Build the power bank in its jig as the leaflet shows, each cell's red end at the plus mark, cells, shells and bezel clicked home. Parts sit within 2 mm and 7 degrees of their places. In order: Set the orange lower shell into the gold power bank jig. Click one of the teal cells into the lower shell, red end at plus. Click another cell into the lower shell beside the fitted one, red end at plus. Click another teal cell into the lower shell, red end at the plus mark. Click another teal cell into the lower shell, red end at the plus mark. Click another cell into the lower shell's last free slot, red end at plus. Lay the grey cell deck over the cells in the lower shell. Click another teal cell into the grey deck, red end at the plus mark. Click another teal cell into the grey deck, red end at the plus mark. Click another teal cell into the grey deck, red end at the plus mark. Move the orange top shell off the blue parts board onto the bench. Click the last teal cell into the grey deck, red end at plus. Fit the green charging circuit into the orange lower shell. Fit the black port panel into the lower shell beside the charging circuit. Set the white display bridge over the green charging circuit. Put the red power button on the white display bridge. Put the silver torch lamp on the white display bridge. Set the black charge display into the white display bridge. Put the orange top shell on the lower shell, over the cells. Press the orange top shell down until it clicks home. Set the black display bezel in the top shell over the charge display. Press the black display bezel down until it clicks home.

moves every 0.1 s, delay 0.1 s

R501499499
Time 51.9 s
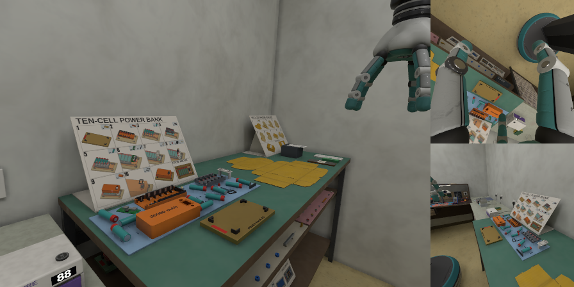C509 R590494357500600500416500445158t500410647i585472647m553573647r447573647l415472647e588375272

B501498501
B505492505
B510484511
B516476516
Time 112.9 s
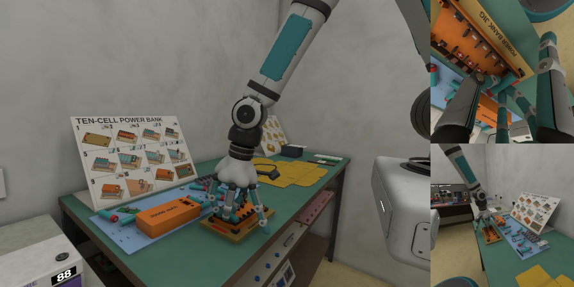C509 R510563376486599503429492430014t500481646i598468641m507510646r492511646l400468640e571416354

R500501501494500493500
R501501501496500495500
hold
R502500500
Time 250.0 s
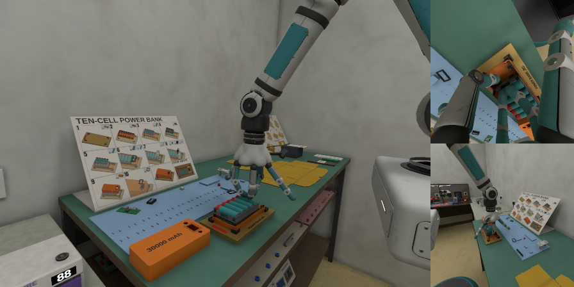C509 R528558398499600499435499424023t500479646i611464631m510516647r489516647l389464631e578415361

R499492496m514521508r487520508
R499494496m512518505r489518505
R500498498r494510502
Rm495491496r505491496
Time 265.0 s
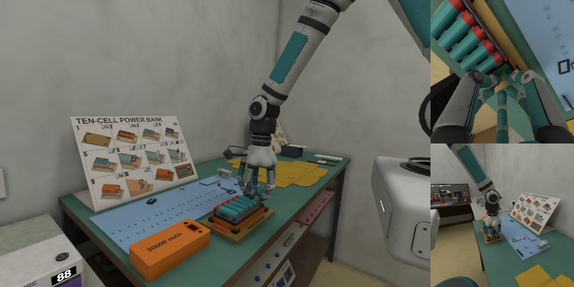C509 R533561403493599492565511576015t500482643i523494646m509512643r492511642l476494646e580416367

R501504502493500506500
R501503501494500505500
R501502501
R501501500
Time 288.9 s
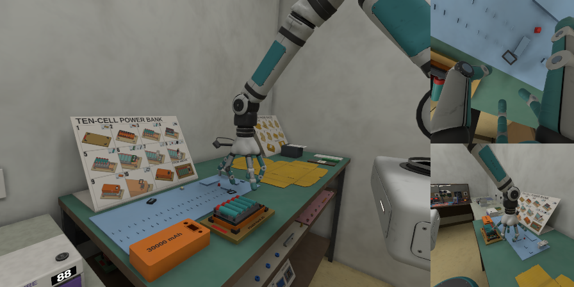C509 R527558432503600499593497537072t500455647i613463629m526536647r474536646l389464630e572424380

R494499536497516501500r499501500
R494500536497516501500
R493500535497516501500
R494499535497516502500
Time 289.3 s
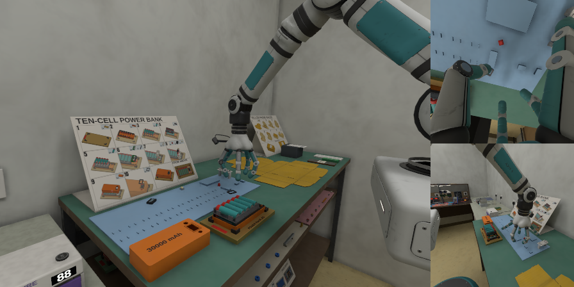C509 R524558448501600493599500514075t500455647i613463629m526537647r473537646l388464630e570432390

R494499535498516502500
R494499535498516502500
R494499535497516502500
R493500535497516502500
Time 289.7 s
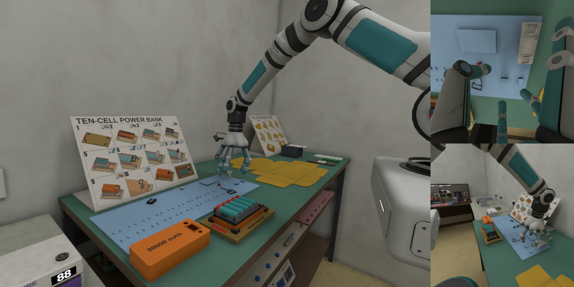C509 R520558463497599489599502490075t500455647i613463629m526537647r473537646l388464630e569441399

R494500534498516502500
R494500531499515503500
R496501525499512502500
R497504518499508502500
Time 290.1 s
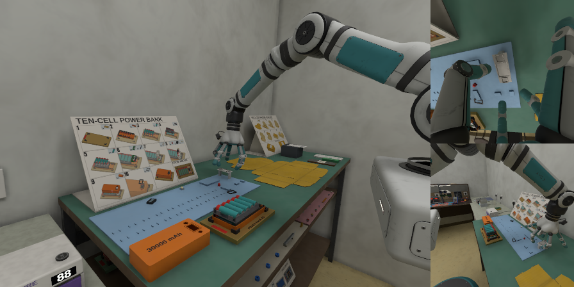C509 R517558477491599487594504467075t500455647i613463629m526537647r473537646l388464630e568451407

R498506510500505501500
R500506504
R501504500
hold
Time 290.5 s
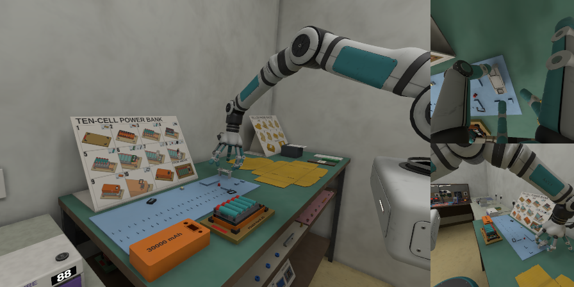C509 R517561481489599487592505461075t500455647i613463629m526537647r473537646l388464630e568455409

hold
R500498499
hold
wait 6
R499503499
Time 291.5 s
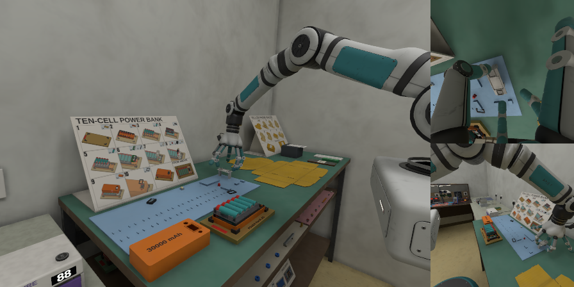C509 R517561481489599487592505461075t500455647i613463629m526537647r473537646l388464630e568455409

R497508498
R498509498500499501500
R500507499
R501504500
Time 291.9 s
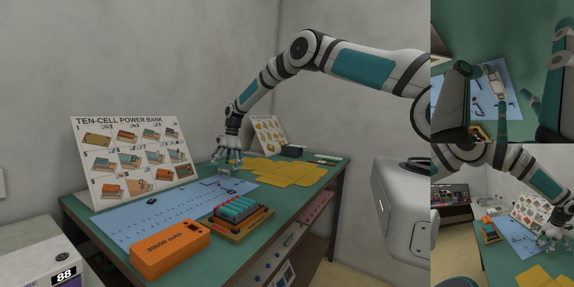C509 R516565481489598487592506462075t500455647i613463629m526537647r473537646l388464630e567456409

hold
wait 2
Rt500504500m498497500r502497500l499499499
Rt500506500m497496500r503496500
Rt500506500m497496500
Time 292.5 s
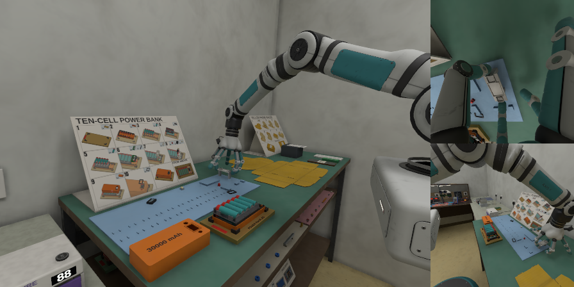C509 R516565481489598487592506462072t500457647i613463629m526536647r474536646l388464630e567457410

Rt500505500m497496500r503496500l499500499
Rt500502499m500499500r501498500
Rt500504498i497501503m499498499r502496499l502501502
Ri495502504l503501503
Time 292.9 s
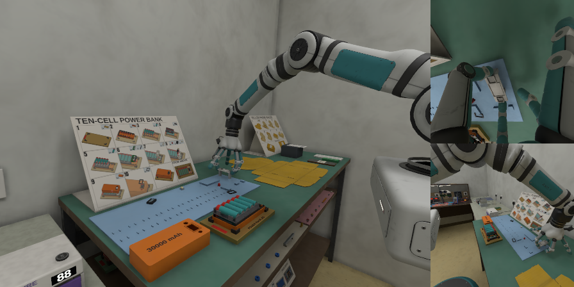C509 R516565481489598487592506462065t500460647i612463630m523532646r475535647l389464631e567457410

Rt500505499i495502505m498498500r503495499l504501503
Ri495502504m499498500l504501503
Ri494502504
Ri496501503l505502503
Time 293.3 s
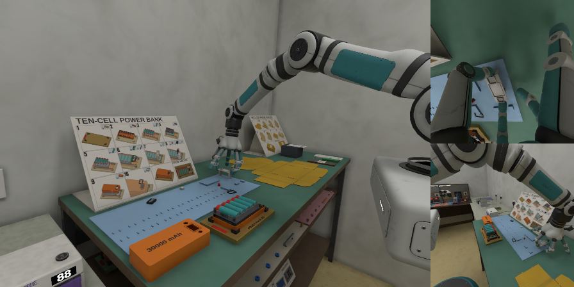C509 R516565481489598487592506462063t500461647i605466636m522530646r476535647l394465635e567457410

R501494498i495502503l505502504
R501483497i496501503l505502504
R503475489
R506472474
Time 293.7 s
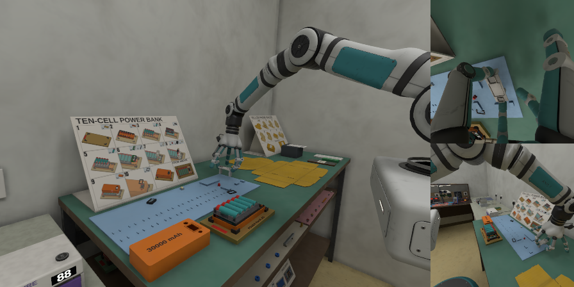C509 R516560479488598487592506462063t500461647i600467639m522530646r476535647l399467639e568452407

R508478459
R510489450
R511497446
R512499445
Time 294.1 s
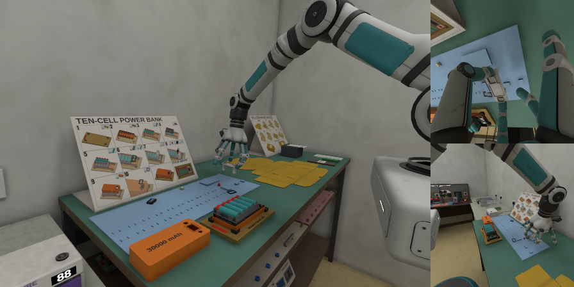C509 R521554456488598487592506462063t500461647i600467640m522530646r476535647l400467639e572436395

R512499445
R512499445
R511499445r502494498
R512499445499500500500
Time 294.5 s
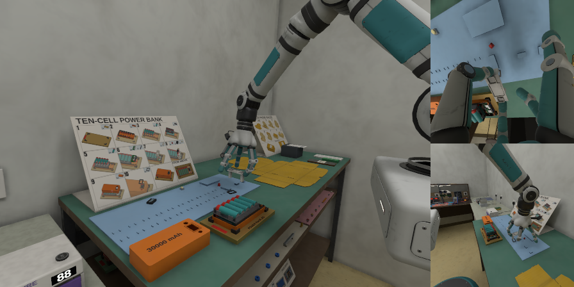C509 R525554436488599487592506462063t500461647i600467640m522530646r476535647l400467639e576424382

R512499445
R512499446
R511500448
R510500452
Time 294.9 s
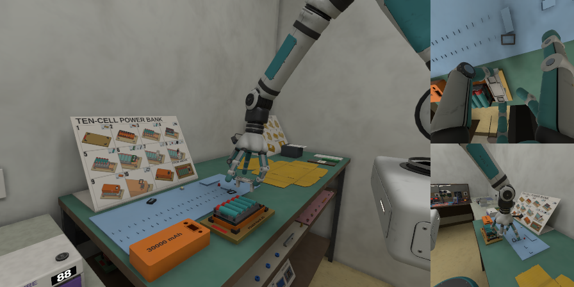C509 R530554410488598487592506462063t500461647i600467640m522530646r476535647l400467639e581416369

R508503463
R506509479
R503510491
hold
